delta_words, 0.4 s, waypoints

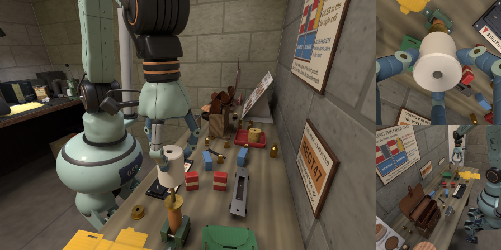R -43 192 291, 0 100 0, 19 0 98, 47, tips 0 -32 146, 27 15 146, -28 15 146. Base. Camera 430, -1 40 92, 100 3 0

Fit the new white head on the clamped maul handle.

R down 46 tipaway 0 close 15t500520492i473485486m527486487 B500500500
